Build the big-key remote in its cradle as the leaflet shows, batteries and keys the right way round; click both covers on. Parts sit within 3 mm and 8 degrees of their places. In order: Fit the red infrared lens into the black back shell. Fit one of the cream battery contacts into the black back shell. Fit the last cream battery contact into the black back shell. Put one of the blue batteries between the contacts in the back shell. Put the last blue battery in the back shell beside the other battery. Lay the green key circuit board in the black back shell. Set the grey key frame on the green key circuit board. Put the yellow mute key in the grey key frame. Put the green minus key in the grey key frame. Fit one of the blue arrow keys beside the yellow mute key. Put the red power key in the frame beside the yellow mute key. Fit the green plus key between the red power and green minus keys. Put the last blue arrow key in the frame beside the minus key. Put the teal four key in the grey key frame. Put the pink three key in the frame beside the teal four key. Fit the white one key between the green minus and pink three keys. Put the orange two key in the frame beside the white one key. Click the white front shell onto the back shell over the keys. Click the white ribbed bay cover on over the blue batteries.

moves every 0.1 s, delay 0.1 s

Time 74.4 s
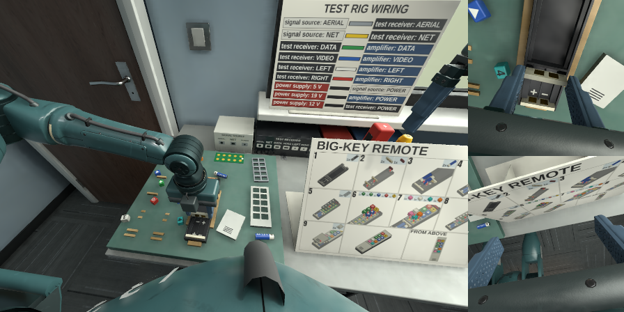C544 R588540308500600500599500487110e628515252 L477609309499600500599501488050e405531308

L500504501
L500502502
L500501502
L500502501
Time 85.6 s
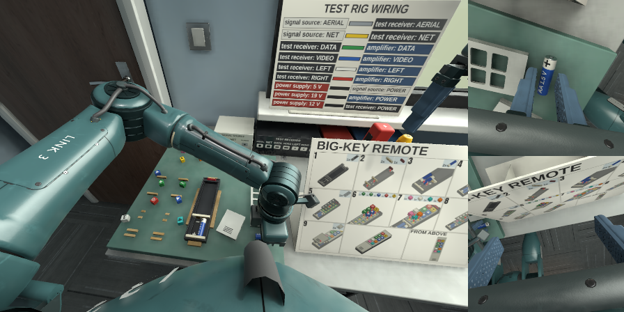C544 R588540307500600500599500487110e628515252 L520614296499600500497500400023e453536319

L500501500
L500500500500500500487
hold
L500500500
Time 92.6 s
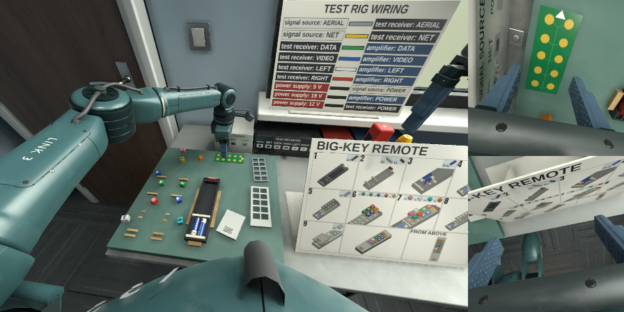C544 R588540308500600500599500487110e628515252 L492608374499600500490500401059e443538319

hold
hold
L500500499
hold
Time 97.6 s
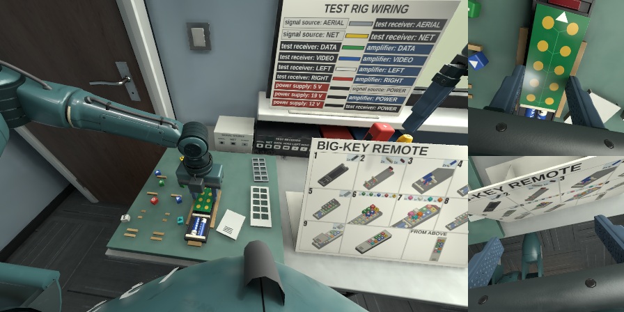C544 R588540307500600500599500487110e628515252 L478610322499600500599501487050e411524310

hold
hold
L500500501
L500501501501500500500
L500503501501499500500
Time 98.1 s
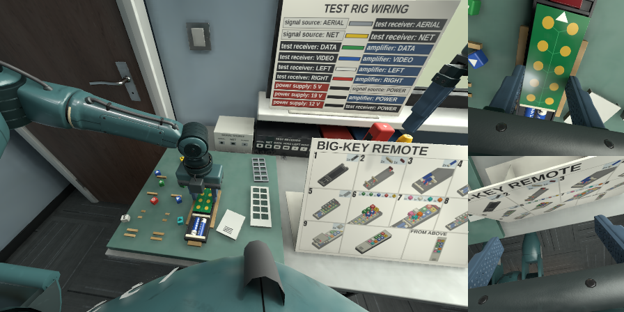C544 R588540308500600500599500487110e628515252 L478610322499600499599501488050e411525310

L500504501
L500504501
L500503500
L500503499
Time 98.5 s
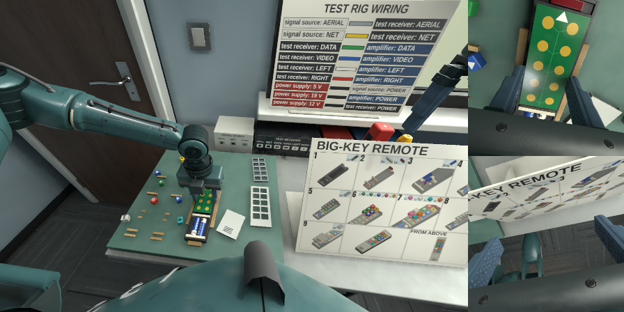C544 R588540307500600500599500487110e628515252 L478612322499600500599501489050e411525311

hold
hold
L500500500500500500510
L500500500500500500506
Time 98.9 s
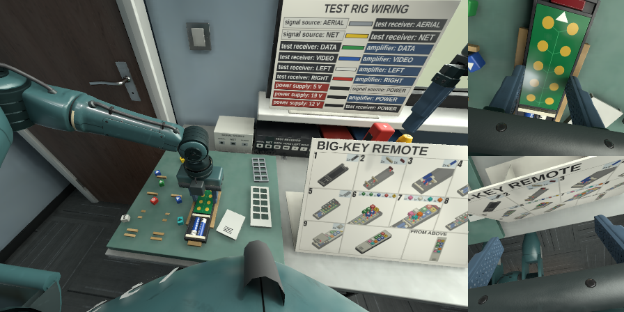C544 R588540308500600500599500487110e628515252 L478612322499600500599501489050e412526311

hold
hold
L500499500
L500494500
L500488500
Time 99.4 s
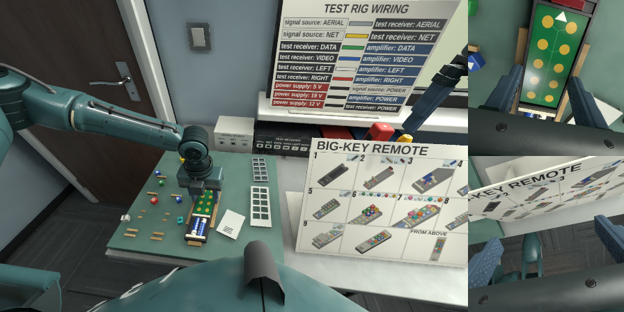C544 R588540307500600500599500487110e628515252 L478611322499600500599501489056e411525311

L500485500
L500486500
L500492500
hold
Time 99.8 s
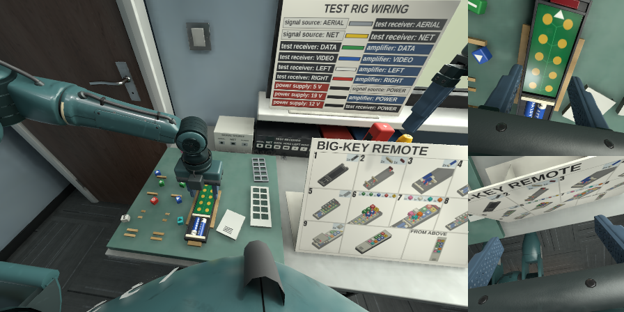C544 R588540308500600500599500487110e628515252 L478606322499600500599501489056e410523310

hold
L510494508500499500503
L522488516
L532488522500498500500e530493511
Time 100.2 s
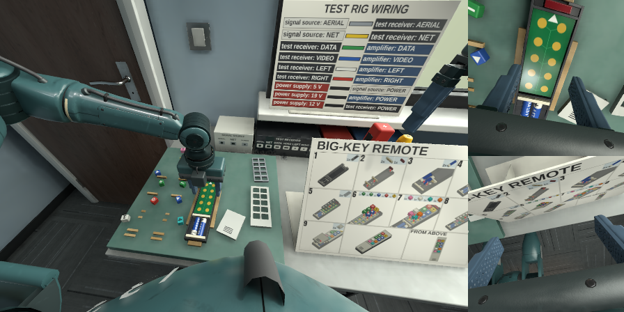C544 R588540308500600500599500487110e628515252 L481604325499600500599501490059e412523310

L538491526500497500500
L540495529500497500500
L541499529500497500500
L540502528500497500500
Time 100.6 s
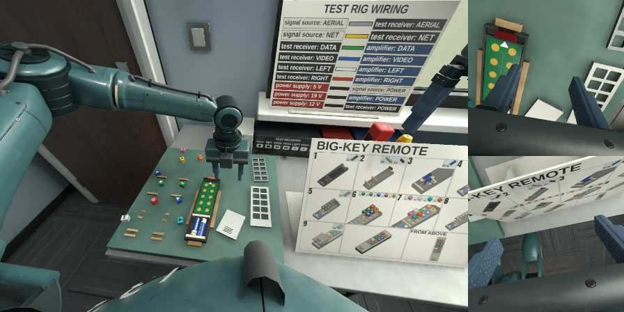C544 R588540307500600500599500487110e628515252 L500601338499600500600501494059e432523317

L541505529501497499500
L541510529501497500500e549516503
L539513527500497500500e549517499
L530514521
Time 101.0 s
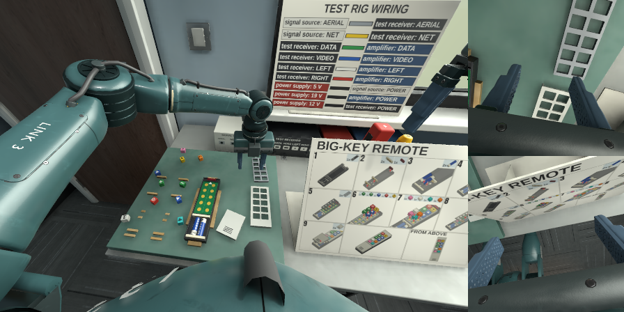C544 R588540307500600500599500487110e628515252 L516604349499600499600501498059e448528318

L519512515501499499500
L510508509
L504504504
hold
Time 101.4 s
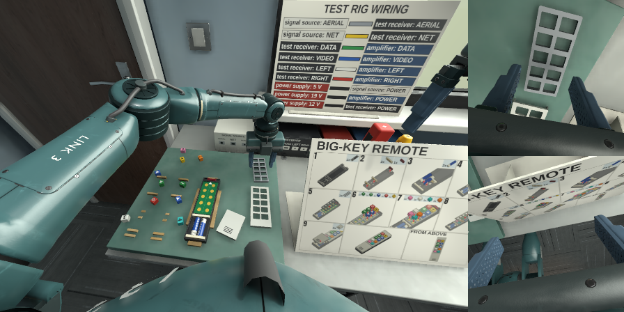C544 R588540307500600500599500487110e628515252 L523608354499600499600501500059e461535317

hold
hold
L499507500
L500514499
L500516499
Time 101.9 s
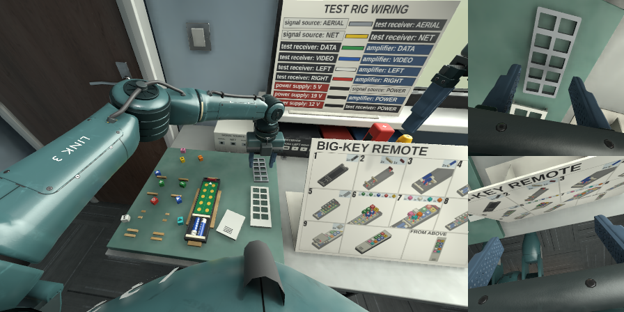C544 R588540308500600500599500487110e628516252 L523610354499600500600501500059e461537317

L500514500
L500509500
L500505500
hold
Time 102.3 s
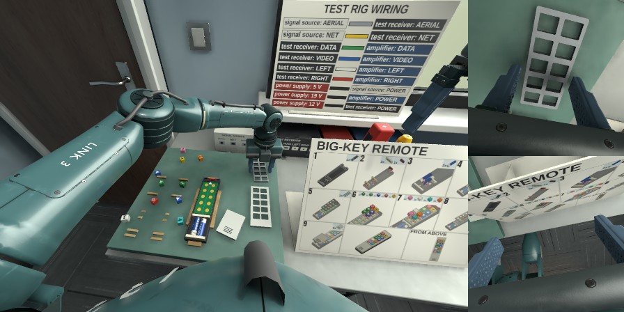C544 R588540307500600500599500487110e628516252 L523615354500600500600500500059e462539317

L500501500500500501487
hold
hold
hold
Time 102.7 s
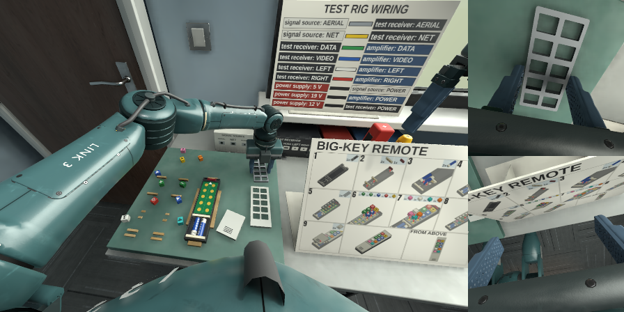C544 R588540307500600500599500487110e628515252 L523616354499600500600501500050e462540317

L500499500
L500493500500500500493
L500486500500500499504
L500484500
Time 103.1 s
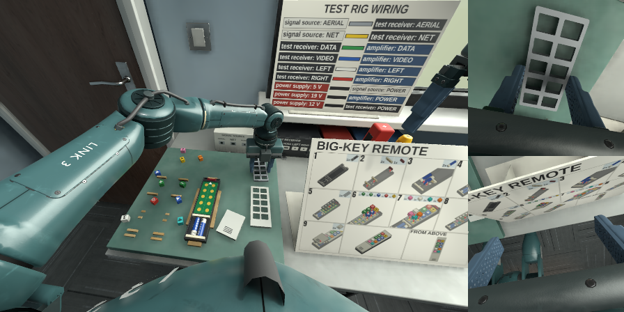C544 R588540307500600500599500487110e628516252 L523614354499600500600501500050e462539317

L498485499500500500500
L487485491e484482503
L474484482500502500500
L461486473499503500500
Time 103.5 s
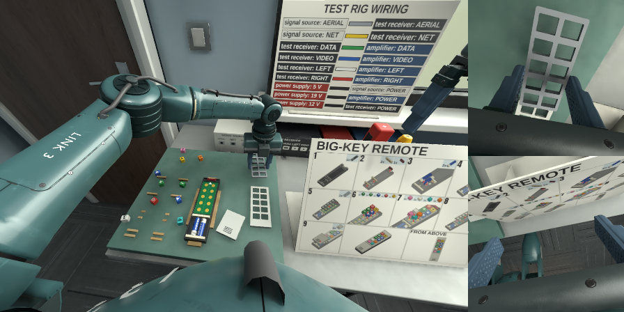C544 R588540307500600500599500487110e628516252 L519607351499600500600501499050e458533318

L453490467499504500500
L450495465499504501500
L449499464499504501500e447486490
L449505464499504500500e450490487
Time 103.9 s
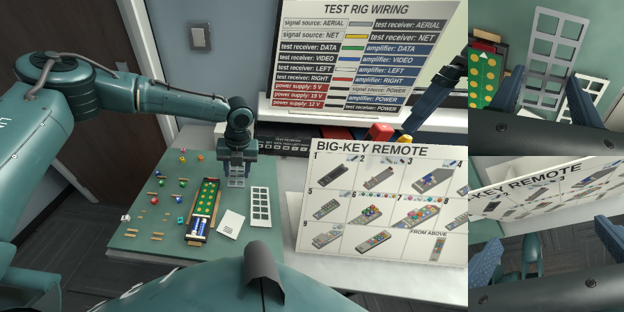C544 R588540308500600500599500487110e628515252 L499603337499600500600501494050e434525317

L451510466500504500500
L461513473
L474513481499502501500
L486509490
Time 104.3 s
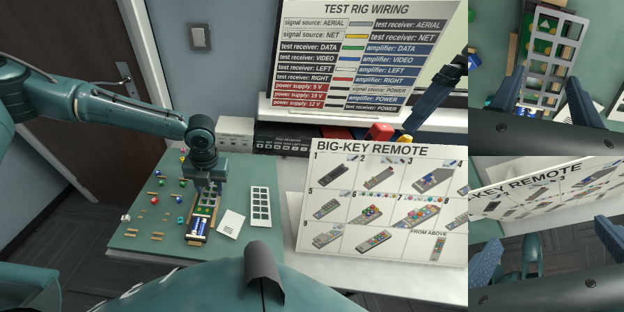C544 R588540308500600500599500487110e628515252 L481607324499600500599501489050e414523311

hold
L499501499500500500500
hold
hold
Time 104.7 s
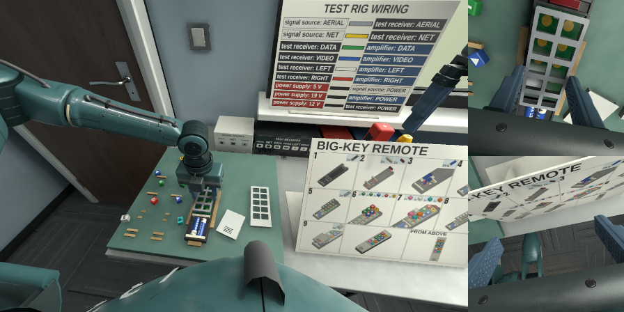C544 R588540307500600500599500487110e628515252 L478609322499600500599501488050e411524310

hold
L500501501
L500503501
L500504501500500501500
L500504501
L500505500
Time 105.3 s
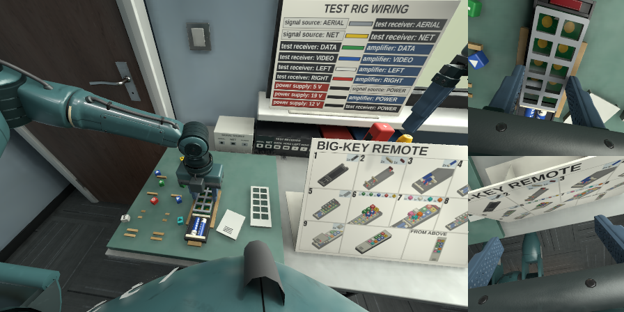C544 R588540307500600500599500487110e628515252 L478610322498600500599502488050e412524311

L500505500
L500504500
hold
hold
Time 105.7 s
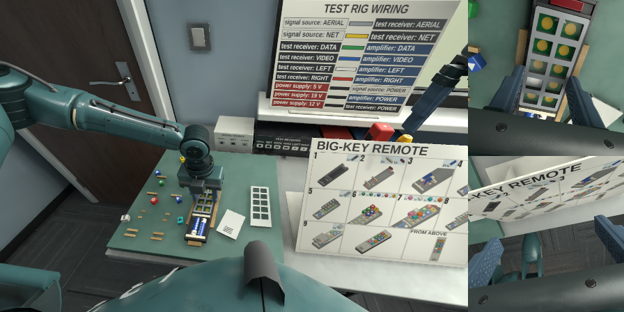C544 R588540308500600500599500487110e628515252 L478612323498600500599502488050e412525311

L500501500500500500510
L500501500500500500506
hold
hold
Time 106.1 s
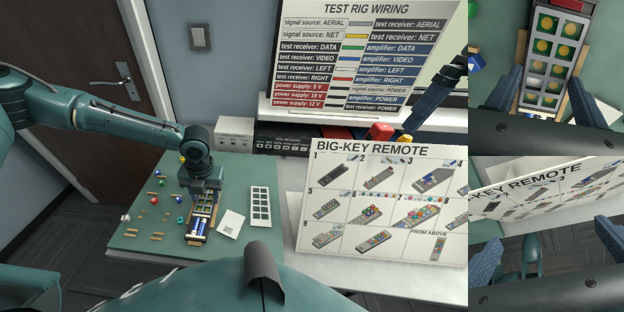C544 R588540307500600500599500487110e628515252 L478612322498600500599502488056e412526311

L500495500
L500488500
L496482507500504500471
L488480520500511500500
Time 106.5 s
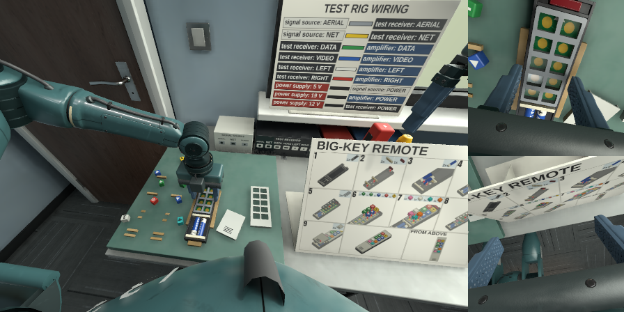C544 R588540308500600500599500487110e628515252 L478608324498600500599502486047e411524310

L479482534500518500500e486493491
L473487544500524500500e486498492
L469492550500528500500e489505495
L467497552500529500500e494507498
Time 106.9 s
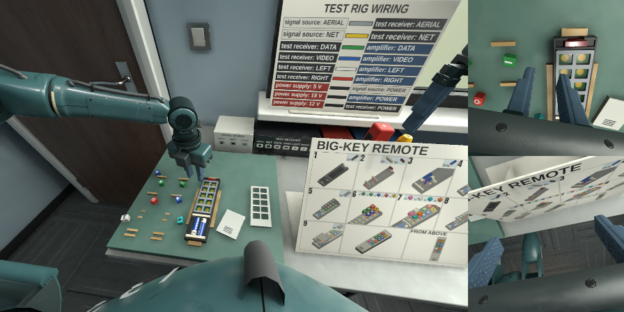C544 R588540308500600500599500487110e628516252 L468602339499600500591501458027e406522307

L468504551500529500500e500510502
L468509552500530500500e505515506
L472512544500525500500e508514507
L480513532501518500500
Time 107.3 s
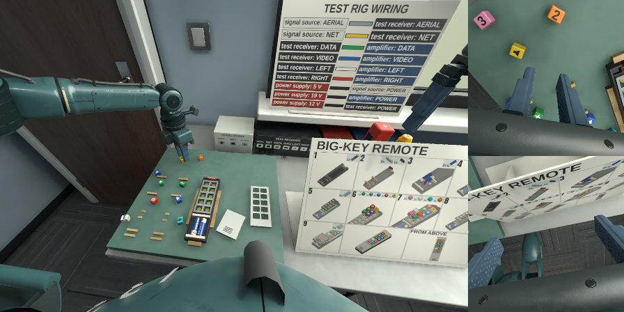C544 R588540307500600500599500487110e628515252 L454604361499600499565500424027e405527308

L489511519501512501500
L496506509
L499502503
hold
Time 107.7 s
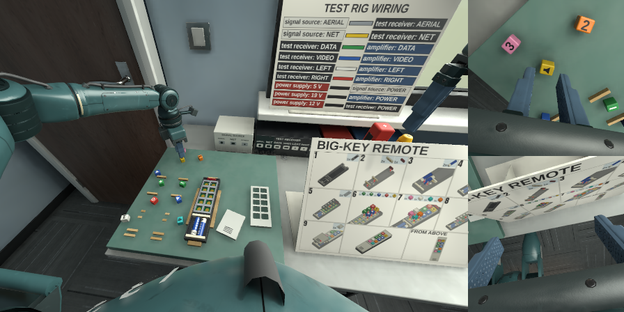C544 R588540307500600500599500487110e628515252 L450607368499600499554500416027e408531310

hold
L500507499500500500500
L500513498
L500514499
L500511500
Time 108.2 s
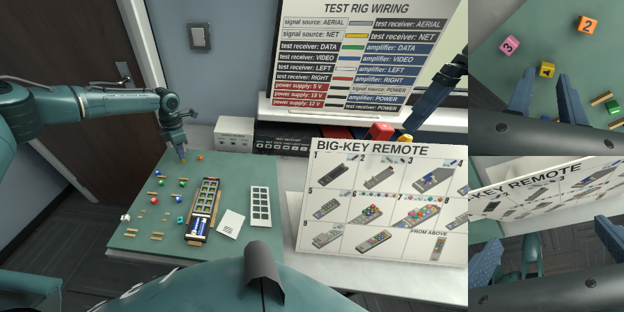C544 R588540308500600500599500487110e628515252 L449610368499600500554500416027e408532310

L500508500
L500505500
hold
L500501500500500499486
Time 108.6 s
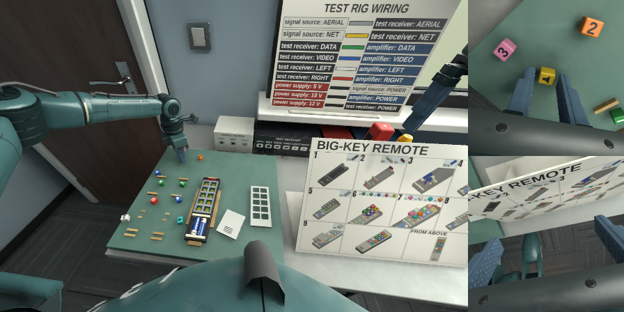C544 R588540308500600500599500487110e628515252 L449614368499600500554500416027e409534310

hold
L500500500500500500500
hold
L500498500
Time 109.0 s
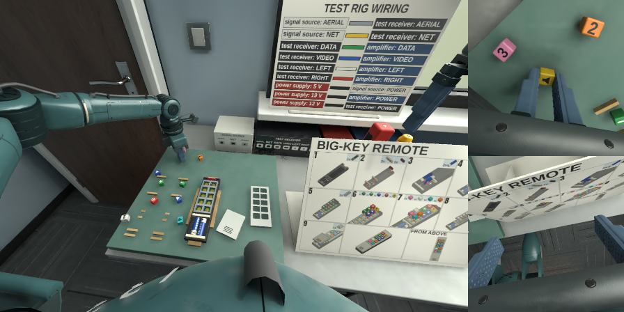C544 R588540308500600500599500487110e628515252 L450614368499600500553500416017e409534310

L500492500500500500494
L500485500
L500484500
L502487498500499500500
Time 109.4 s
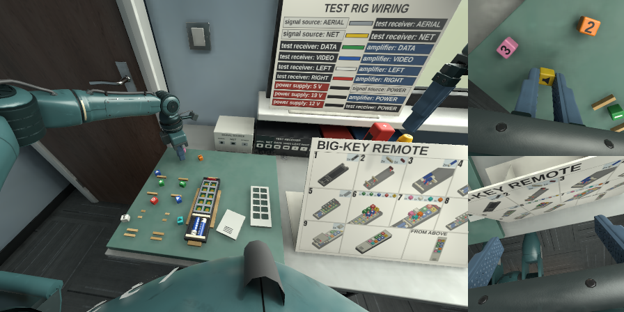C544 R588540308500600500599500487110e628515252 L449610368499600500554500416017e408532310

L510487490500493500500e500487499
L519486481499486500500e500484498
L529486473499479500500e502486499
L535490467500474500500e503490500
